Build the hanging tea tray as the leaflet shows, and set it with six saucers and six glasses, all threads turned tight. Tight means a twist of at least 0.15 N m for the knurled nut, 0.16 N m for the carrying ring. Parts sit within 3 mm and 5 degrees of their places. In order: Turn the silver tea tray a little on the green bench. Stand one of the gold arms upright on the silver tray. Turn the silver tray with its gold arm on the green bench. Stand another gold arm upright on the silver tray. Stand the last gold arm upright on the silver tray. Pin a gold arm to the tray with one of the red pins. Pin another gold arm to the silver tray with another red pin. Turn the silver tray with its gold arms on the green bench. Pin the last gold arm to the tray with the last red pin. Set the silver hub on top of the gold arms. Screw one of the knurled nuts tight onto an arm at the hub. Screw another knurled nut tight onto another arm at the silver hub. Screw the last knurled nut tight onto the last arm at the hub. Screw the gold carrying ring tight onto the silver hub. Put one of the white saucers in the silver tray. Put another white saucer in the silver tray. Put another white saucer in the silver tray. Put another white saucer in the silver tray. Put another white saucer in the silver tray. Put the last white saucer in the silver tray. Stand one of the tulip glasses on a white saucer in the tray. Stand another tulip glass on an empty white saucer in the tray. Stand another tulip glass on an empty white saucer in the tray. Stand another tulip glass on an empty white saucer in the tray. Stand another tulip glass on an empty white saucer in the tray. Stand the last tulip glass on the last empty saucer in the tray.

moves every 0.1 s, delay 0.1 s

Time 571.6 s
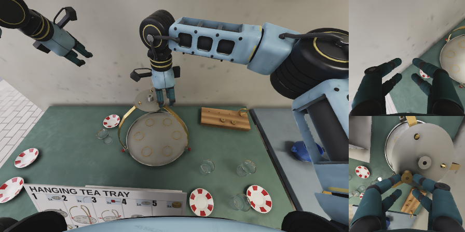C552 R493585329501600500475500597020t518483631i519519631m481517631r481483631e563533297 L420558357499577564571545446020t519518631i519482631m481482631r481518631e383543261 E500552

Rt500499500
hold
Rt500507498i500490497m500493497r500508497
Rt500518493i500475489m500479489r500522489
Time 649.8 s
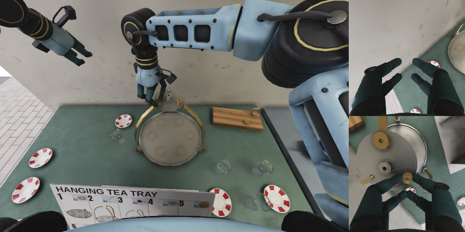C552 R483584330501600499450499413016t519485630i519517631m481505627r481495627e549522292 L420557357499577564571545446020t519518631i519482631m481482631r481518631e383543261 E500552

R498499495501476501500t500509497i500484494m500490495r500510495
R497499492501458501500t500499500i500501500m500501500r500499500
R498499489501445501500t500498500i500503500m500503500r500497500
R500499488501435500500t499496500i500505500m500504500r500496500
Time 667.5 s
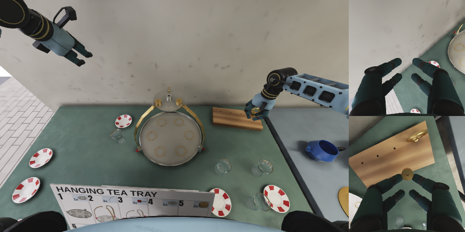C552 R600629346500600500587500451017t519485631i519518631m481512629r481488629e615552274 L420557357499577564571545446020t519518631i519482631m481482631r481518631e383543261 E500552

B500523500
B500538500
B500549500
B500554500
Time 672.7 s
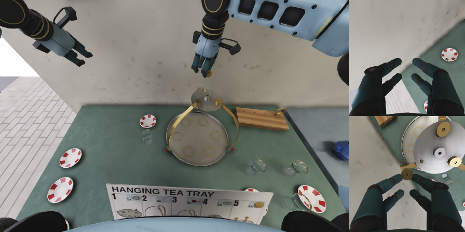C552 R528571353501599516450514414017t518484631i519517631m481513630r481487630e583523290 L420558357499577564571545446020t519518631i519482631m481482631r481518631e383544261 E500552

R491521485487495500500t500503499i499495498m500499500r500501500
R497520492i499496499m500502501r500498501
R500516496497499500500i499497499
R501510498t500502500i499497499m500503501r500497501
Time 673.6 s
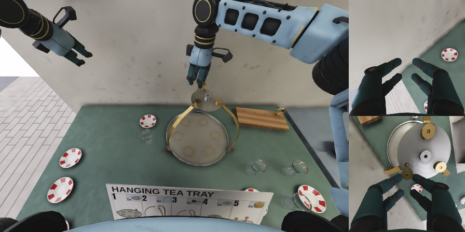C552 R524579348500600500456500410017t518484632i519518631m481514631r481486631e578528293 L420557357499577564571545446020t519518631i519482631m481482631r481518631e383544261 E500552

hold
hold
Rt500502499i499495499m500499500r500502500
Rt500503499i499493498m500497499r500504499
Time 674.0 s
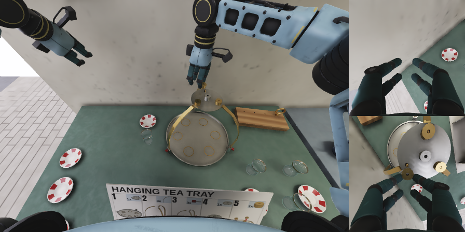C552 R524579348500600500456500410018t518485631i519519631m481515631r481484630e578528293 L420557357499577564571545446020t519518631i519482631m481482631r481518631e383544261 E500552

Rt500504499i499492498m500496499
Ri499494498m500497499
Rt500503499i499495499m500499500r500501500
Ri499496499m500501500r500499500
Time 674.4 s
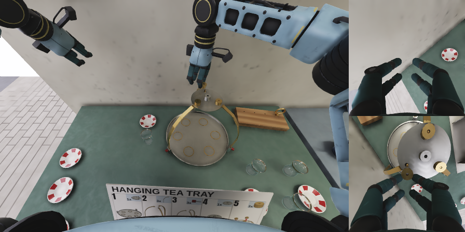C552 R524579348500600500456500410016t518485631i519518631m481512630r481488630e578528293 L420557357499577564571545446020t519518631i519482631m481482631r481518631e383544261 E500552

Rt500502499i499497499m500502500
Ri499497499m500502501r500498501
Ri499497499m500502501r500498501
R502499498i499495498m500501500r500499500
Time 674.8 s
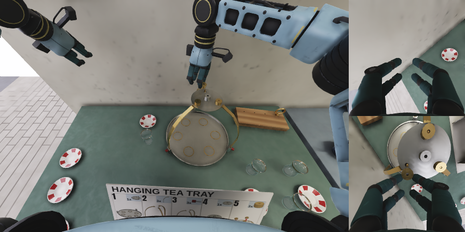C552 R524579348500600500456500410017t518485631i519518631m481513630r481487630e578528293 L420557357499577564571545446020t519518631i519482631m481482631r481518631e383544261 E500552

Ri499495499m500499500
Ri499496499
Rt500504499i499494498m500498499r500502499
Ri499493498m500498499
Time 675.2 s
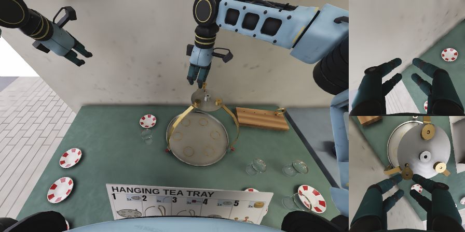C552 R524579348500600500456500410017t518485631i519518631m481514630r481486630e578528293 L420557357499577564571545446020t519518631i519482631m481482631r481518631e383544261 E500552

Ri499494498
R502500498i499495498r500501500
R504502497t500503499i499495498m500501500
R507503495i499495499r500499501
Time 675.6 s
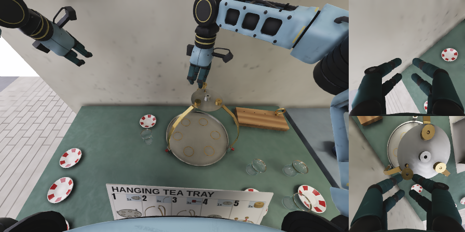C552 R524579348500600500456500410016t518485631i519518631m481512630r481488629e578528293 L420557357499577564571545446020t519518631i519482631m481482631r481518631e383544261 E500552

R509504494501500500500i499496499
R509504494i499495499
Rt500502499i498495498
Ri498496499
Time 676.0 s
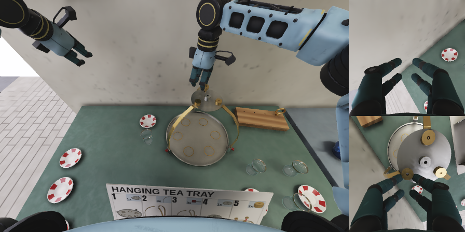C552 R527580347500600501456501410017t518485631i519518631m481513630r481487630e581528292 L420557357499577564571545446020t519518631i519482631m481482631r481518631e383544261 E500552

Ri499496499
Rt500504499i498494498m500499500r500501499
Ri498493498m500498500r500502499
Ri498493498
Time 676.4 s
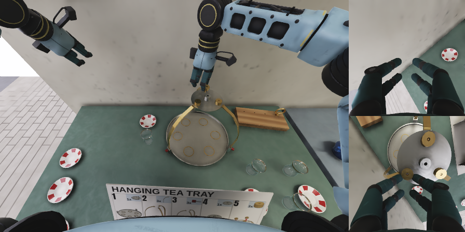C552 R527581347500600501456501410017t518485631i519518631m481513630r481487630e582528292 L420557357499577564571545446020t519518631i519482631m481482631r481518631e383544261 E500552

R501501499i498494498
R501502499i498494498
R501504499t500503499i498495498m500501500r500499500
R501504499i498496499m500502501r500498501
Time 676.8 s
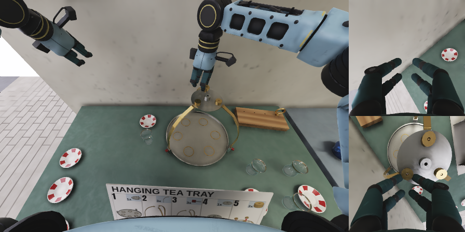C552 R527581347500600501456501410016t518485631i519518631m481511630r481488629e582528292 L420557357499577564571545446020t519518631i519482631m481482631r481518631e383544261 E500552

R501504499t500502500i499497499m500503501
R501504498i499497499r500498501
R501504498i499497499
R501504499t500502499i499497499
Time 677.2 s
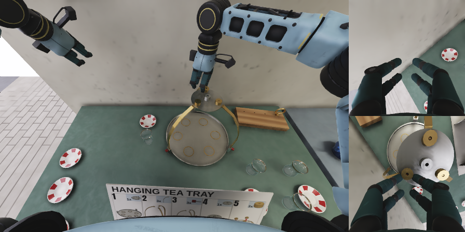C552 R527583347500600501456501410017t518484632i519518631m481514630r481487630e582529292 L420557357499577564571545446020t519518631i519482631m481482631r481518631e383544261 E500552

R501504499i499497499m500501500r500499500
R501505499499500501500
Rm500501500r500499500
Rt500503499i499496499m500499500r500501500
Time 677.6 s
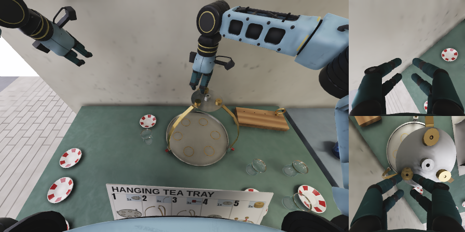C552 R527584347500600500456500410017t518484631i519518631m481514631r481486630e582529293 L420557357499577564571545446020t519518631i519482631m481482631r481518631e383544261 E500552

R502500498500500500500t500504499i499494498m500497499r500503499
Ri499494499
Ri499494499
Ri499494499
R502500500500507500500i499496499m500501500r500499500
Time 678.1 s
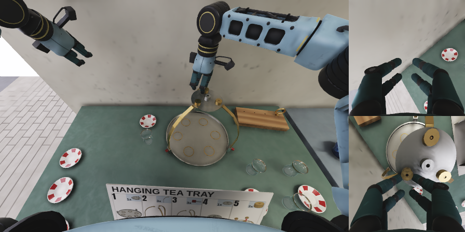C552 R527584347500600500456500410016t518484631i519517631m481512630r481488630e582530293 L420557357499577564571545446020t519518631i519482631m481482631r481518631e383544261 E500552

R505500503500526500500t500503499i499497499e496496500
R508501505500545500500i499497499m500502501r500498501e497495499
R510500506501557500500i499498499r500498501e498493498
R512500505501562500500i499497499e500495498
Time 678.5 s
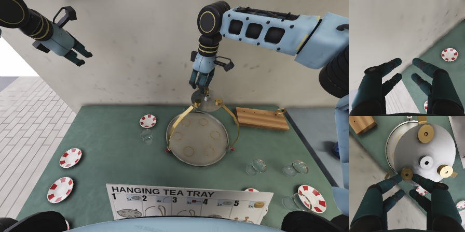C552 R528584348500600500438500422016t518485631i519517631m481513630r481487630e582529293 L420557357499577564571545446020t519518631i519482631m481482631r481518631e383544261 E500552

R514499503500564500500i499498499e502495497
R514499500500565501500i499498500e503494497
R514499498500565500500i499498500
R513499495500565500500i499498500
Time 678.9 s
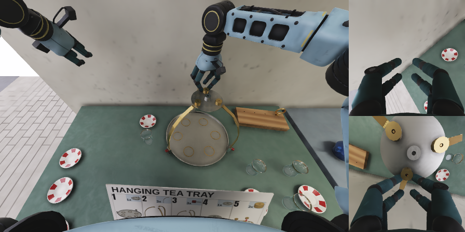C552 R532585350500600500402500480016t518485631i519517631m481514631r481486630e582527291 L420557357499577564571545446020t519518631i519482631m481482631r481518631e383544261 E500552

R513499493500565500500t501502500i499498499e507493494
R512499491500565500500i499498499m500501500r500499500e507491493
R510499489500565500500i499498499e506490492
R508499489500557500500i499498499e505491493
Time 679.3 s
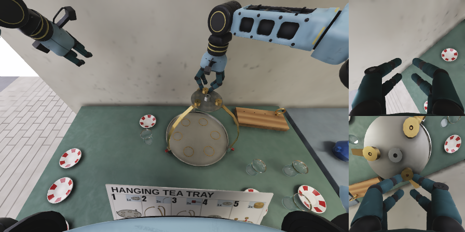C552 R536585349500600500414500550016t518485631i519518631m481514631r481486630e585524289 L420557357499577564571545446020t519518631i519482631m481482631r481518631e383544261 E500552

R505499492500538500500t500501499i499497499
hold
R502500498
R501500499500502500500t500503499i499494498m500498499r500502499
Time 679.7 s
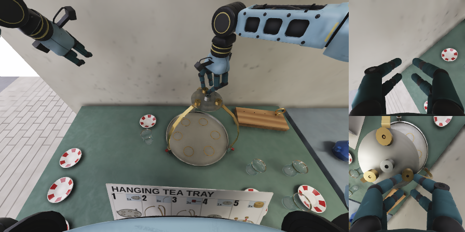C552 R538584347501600500447500585018t518484631i519519631m481515631r481485631e586522288 L420557357499577564571545446020t519518631i519482631m481482631r481518631e383544261 E500552

Rt500504499i499492498m500496499r500504499
Ri499492498
Ri499494498m500498499r500502499
R498500499500490500500t500501499i500498499m500501500r500499500
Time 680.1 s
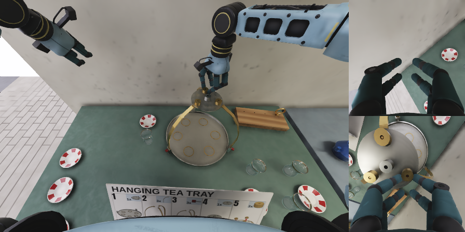C552 R538585347501600500450500587017t518485631i519518631m481512630r481488630e586522288 L420557357499577564571545446020t519518631i519482631m481482631r481518631e383544261 E500552

R495501500500478500500t500499500i500501500m500503501r500497501
R492501502500459500500t500497500i500503500m500505501r500495501e493507507
R490501503500442500500t500495500i500505500m500507501r500493501e492509508
R489500504500431500500t500493500i500506500m500508501r500492501e491510508
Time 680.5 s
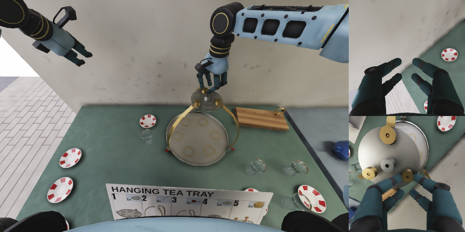C552 R536585347501600500434500575021t518483631i519520631m481514630r481486630e586523288 L420557357499577564571545446020t519518631i519482631m481482631r481518631e383544261 E500552

R489500503500425500500i500504500e492511508
R489499501500424500500t500497500i500501500m500505500r500496500e493510507
R489499498500423500500i500498500r500497500e495510506
R490500495500423500500i500498500e497509505
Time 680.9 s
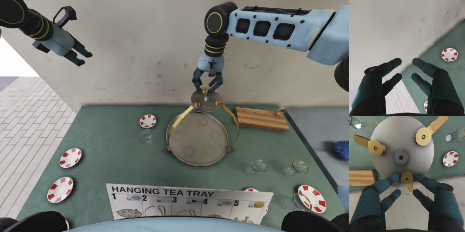C552 R532585348501600500400501505032t518477631i519525631m481521631r481479631e584526291 L420557357499577564571545446020t519518631i519482631m481482631r481518631e383544261 E500552

R490500493500424500500e499509504
R492500492500433500500e500508503
R495500493500445500500e501507502
R498500494500464500500e501504501
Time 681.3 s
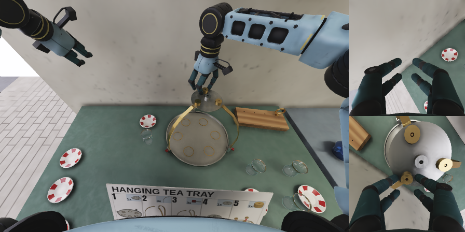C552 R529585347500600500430500429030t518477631i519523631m481523631r481477631e583529292 L420558357499577564571545446020t519518631i519482631m481482631r481518631e383544261 E500552

hold
R501499498500492500500
hold
hold
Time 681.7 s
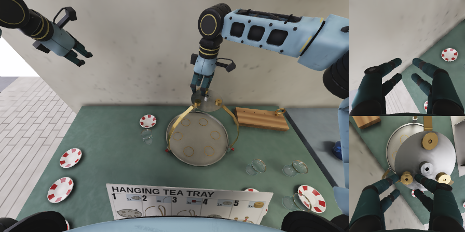C552 R528585346500600500456500410030t518477631i519523631m481523631r481477631e584529292 L420558357499577564571545446020t519518631i519482631m481482631r481518631e383544261 E500552

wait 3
R501500499
hold
hold
R500500498t500505500i500495500m500496500r500504500
hold
Rt500505500i500495500m500496500r500504500
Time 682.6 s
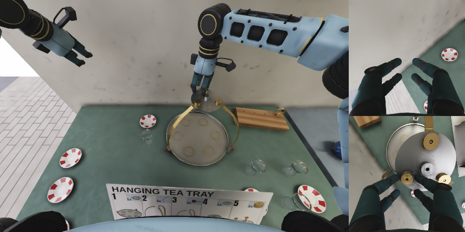C552 R528585346500600500456500410026t518479631i519521631m481522631r481478631e583529292 L420558357499577564571545446020t519518631i519482631m481482631r481518631e383544261 E500552

R501500499500502501500t500505500i500495500m500496500r500504500
R502500500500512501500t500501500i500499500m500499500r500501500
R503500502500526500500t500510496i500484494m500485495r500515495
R505500504500545500500t500520491i500471485m500473486r500527486e497496499
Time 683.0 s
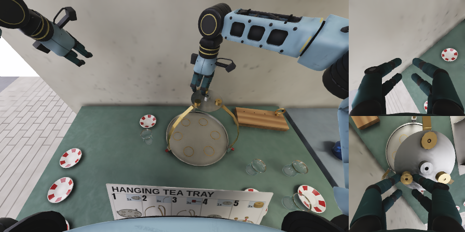C552 R528585346500600500451500413021t518481632i519518631m481518631r481482631e584529292 L420558357499577564571545446020t519518631i519482631m481482631r481518631e383544261 E500552

R508500505500561500500t500524488i500466480m500469482r500531482e496494499
R510499505501571500500t501521490i500469482m500481488r500519488e498492497
R512499503501575500500t501520491i500470484m500484491r500516491e500492497
R513499501500577500500t501519492i500471485m500485492r500515492e502492496
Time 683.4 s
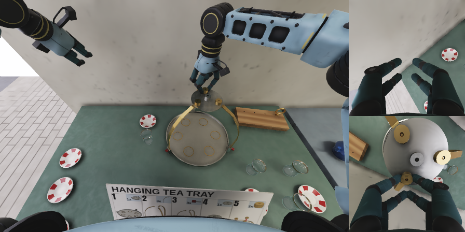C552 R530585347500600500412500452016t518483630i519516630m481505626r481495626e583528292 L420557357499577564571545446020t519518631i519482631m481482631r481518631e383544261 E500552

R513499498500577500500t500519492i500472486m500486493r500514493e503492496
R513499496500577500500e504491495
R512499493500575500500t500518493i500473487m500487493r500513493e504490494
R510499492500565500500i500474488m500488494r500512494
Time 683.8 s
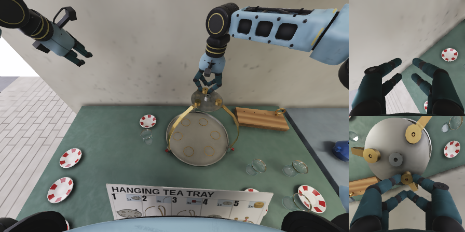C552 R534585348500600500411500545017t518483630i519516631m481505626r481495626e584525290 L420558357499577564571545446020t519518631i519482631m481482631r481518631e383544261 E500552

R507499493500552500500t500516493i500475488m500489494r500511494
R505499495500532500500t500515494i500476489m500490495r500510495
R503499497500517500500t500514495i500477490m500491496r500509496
Ri500478490m500492496r500508496
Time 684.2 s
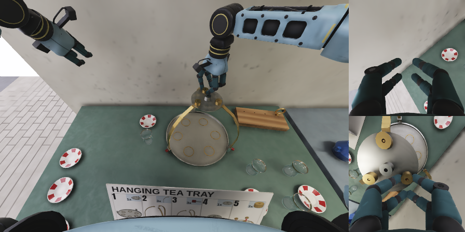C552 R536585346500600500446500584017t518483630i519517631m481506627r481494627e586522288 L420557357499577564571545446020t519518631i519482631m481482631r481518631e383544261 E500552

Rt500513495i500478491
Ri500479492m500493497r500507497
Rt500512495i500480492m500494497r500506497
R501499499500493500500t500506498i500490497m500497499r500503499
R500499501500482500500t501500500i500500499m500499500r500501500
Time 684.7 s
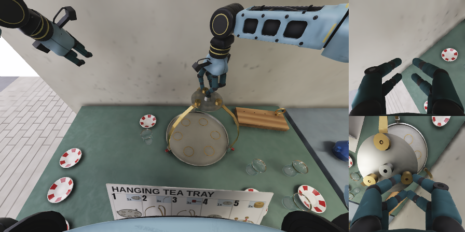C552 R536585346500600500450500587017t518483631i519517631m481506627r481494627e586522288 L420557357499577564571545446020t519518631i519482631m481482631r481518631e383544261 E500552

R498499503500465500500t500498500i500502500m500502500r500498500e495506505
R495499504499447500500t500496500i500504500m500504500r500496500
R492499505500433500500t499494500i500505500m500509501r500491501e491509508
R490500504500426500500t500495500m500511502r500488502e491510508
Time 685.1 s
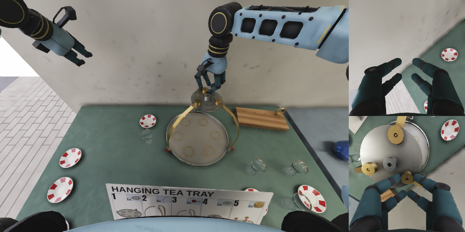C552 R535585347500600500426500567023t519481631i519520631m481508627r481492627e585523289 L420557357499577564571545446020t519518631i519482631m481482631r481518631e383544261 E500552

R489500501500424500500t500498500i500502500m500511503r500489503e492509507
R488500498500423500500m500508503r500492503e494510507
R489500496501423500500m500506502r500495502e496509506
R490500494501423500500r500497501e498509505
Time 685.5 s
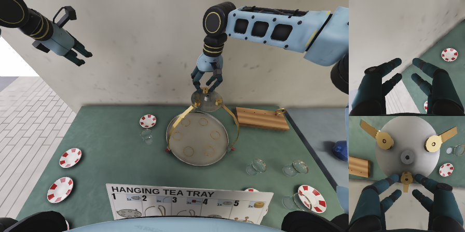C552 R531585348500600500402500479030t518477631i519523631m481520630r481480630e583526291 L420557357499577564571545446020t519518631i519482631m481482631r481518631e383544261 E500552

R492500493500429500500r500498500e499507503
R494500492500441500500
R496500494500458500500r500499500
hold
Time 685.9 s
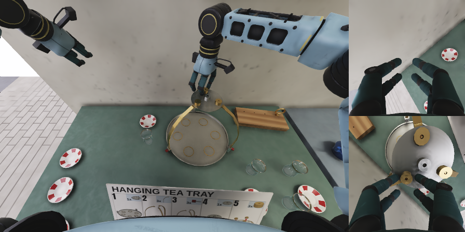C552 R528585346500600500444500417030t518477631i519523631m481522631r481478631e583529292 L420558357499577564571545446020t519518631i519482631m481482631r481518631e383544261 E500552

R501499498500490500500
hold
hold
R501500498
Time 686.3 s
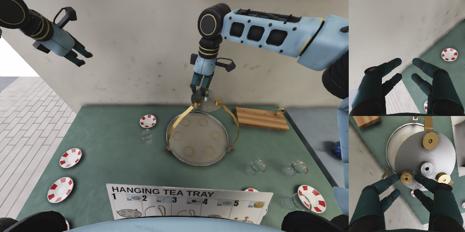C552 R528585346500600500456500410030t518477631i519523631m481522631r481478631e583530292 L420558357499577564571545446020t519518631i519482631m481482631r481518631e383544261 E500552

hold
hold
Rt500504500i500495500m500495500r500504500
hold
Rt500504500i500495500r500504500
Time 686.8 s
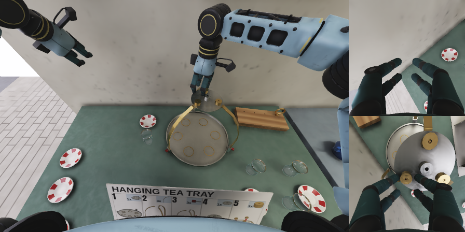C552 R528585346500600500456500410029t518477631i519523631m481522631r481478631e584530292 L420558357499577564571545446020t519518631i519482631m481482631r481518631e383544261 E500552

Rt500504500i500495500m500496500r500504500
Rt500502499i500496499m500496499r500504499
Rt500511496i500483493m500484493r500516494
Rt500520491i500470484m500471485r500529485
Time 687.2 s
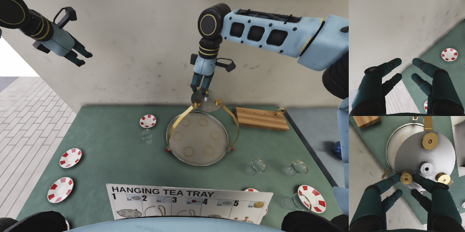C552 R528585346500600500456500410020t518481631i519518631m481516631r481484630e583530292 L420558357499577564571545446020t519518631i519482631m481482631r481518631e383544261 E500552

Rt500524488i500465478m500468480r500532480
R501499499500502500500t500523489i500467480m500478486r500522486
R502499501500512500500i500467481m500479487r500521487
R503499502500525500500t500522491i500468482m500480488r500520488
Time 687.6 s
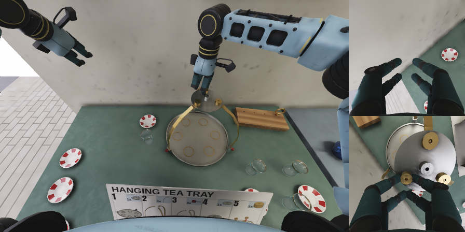C552 R528585346500600500455500411016t518483630i519516630m481504626r481494626e584530292 L420558357499577564571545446020t519518631i519482631m481482631r481518631e383544261 E500552

R506499504501544500500t500521491m500481489e497496499
R508499505501560500500i500469483m500482489r500519489e497493498
R510499505500571500500t500520492i500470484m500483490r500518490e498492497
R512499503500575500500t500519492i500471485r500517490e500493497
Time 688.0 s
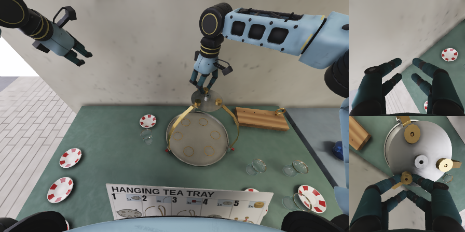C552 R530585347500600500418501443016t518483630i519516630m481504626r481494627e583528292 L420557357499577564571545446020t519518631i519482631m481482631r481518631e383544261 E500552

R513499501500577500500m500484490e502493496
R514499498500577500500i500472486m500485491r500516491e504492495
R513499495500577500500t501518493m500485492e505491494
R512499493500575500500i500473487m500486492r500515492e505490493
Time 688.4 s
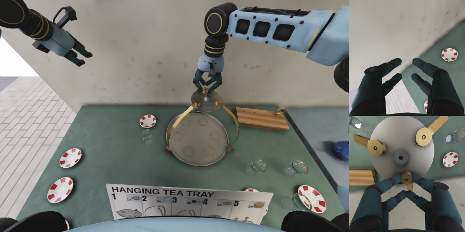C552 R533585348500600500401500514017t518483630i519516630m481505626r481494627e584526290 L420557357499577564571545446020t519518631i519482631m481482631r481518631e383544261 E500552

R509499492500565500500t501517493e504491494
R507499493500552500500i500474487m500487492r500514492e502493495
R504499494500533500500t500516494i500475488m500488493r500513493
Rt500515494
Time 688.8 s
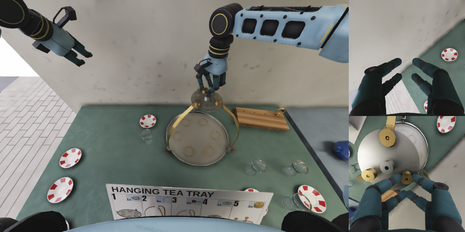C552 R536585346500600500442500582017t519483630i519516631m481505627r481494627e586522288 L420557357499577564571545446020t519518631i519482631m481482631r481518631e383544261 E500552

Ri500476489m500489494r500512494
hold
hold
hold
R500499500500488500500t500507497i500488495m500494497r500506497
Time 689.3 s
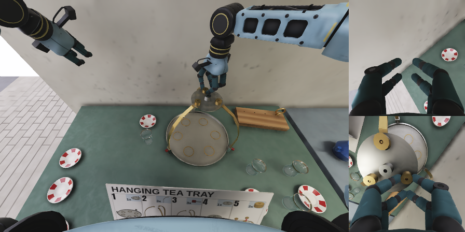C552 R536585346500600500450500587017t519483630i519516631m481505627r481494627e586522288 L420557357499577564571545446020t519518631i519482631m481482631r481518631e383544261 E500552

R499499502500474500500t500499500i500499500m500501500r500500499
R496499504500454500500t500498500i500502500m500502500r500498500e495508507
R493499504500439500500t500496500i500504500m500504500r500496500e493510508
R491499504500429500500t500496500i500504500m500504500r500496500e492510508
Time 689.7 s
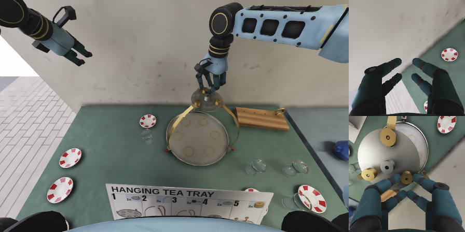C552 R536585347500600500437500578020t519482630i519518631m481506627r481493627e586523289 L420557357499577564571545446020t519518631i519482631m481482631r481518631e383544261 E500552

R489500502500425500500e492511508
R489500500500423500500t500499500m500509502r500492502e493510507
R489500498500423500500m500510503r500491503e494509506
R490499495501423500500t500500501i500501500m500510503r500490503e497509505
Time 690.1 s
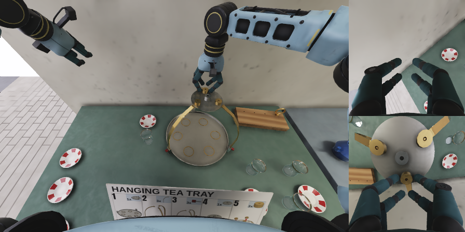C552 R532585348500600500400500500028t519477630i519522631m481511627r481488628e584526291 L420557357499577564571545446020t519518631i519482631m481482631r481518631e383544261 E500552

R491500493501425500500m500508502e499508504
R493500492501435500500e500507503
R495500493500449500500m500503501r500497501e500505502
R498499495500468500500m500502501
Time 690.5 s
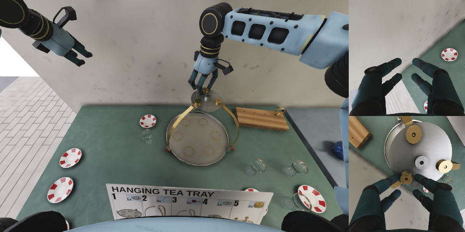C552 R529585347500600500426500433029t519477631i519522631m481520630r481479630e583529292 L420557357499577564571545446020t519518631i519482631m481482631r481518631e383544261 E500552

R500499497500483500500i500501500
hold
hold
hold
